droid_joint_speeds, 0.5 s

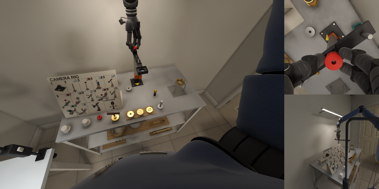R joints 141 13 -144 98 -46 44 -153, 801 -111 343, -1 0 -100, 78 -63 0, 25, tips 0 -23 177, 15 23 179, -15 26 178. Torso joints 630. Base. Camera 131 -20 659, 61 -13 -78, -22 -98 0

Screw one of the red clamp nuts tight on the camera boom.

[-0.18, 0.15, 0.33, -0.07, -0.45, -0.13, 1.55, 0.97, 0.000, 0.044, -0.020, 0.000, -0.037, -0.015, 0.000, -0.037, -0.013, 0.000, 0.000, 0.000, 0.000]
